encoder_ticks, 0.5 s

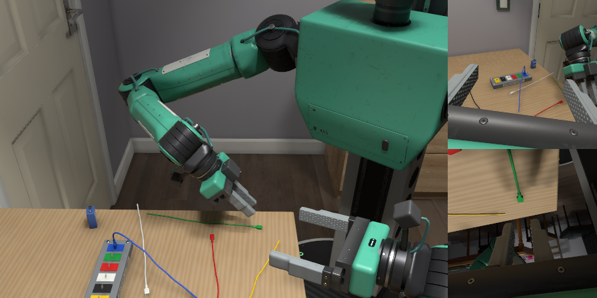R joints 51 53 -61 126 -75 76 122, 374 -114 63, -36 58 -73, -85 -53 0, 22. L joints 28 21 -7 116 94 -71 137, 553 99 242, 21 -97 -7, -97 -20 -13, 110. Torso joints 553. Camera 969 323 699, -64 -54 -55, -64 77 -1
2629,2648,1356,3479,1197,2912,3434,22,2369,2290,1970,3370,3115,1243,3611,110,553

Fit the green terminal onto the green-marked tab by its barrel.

2606,2651,1340,3480,1163,2890,3448,22,2368,2290,1970,3371,3115,1243,3611,110,553
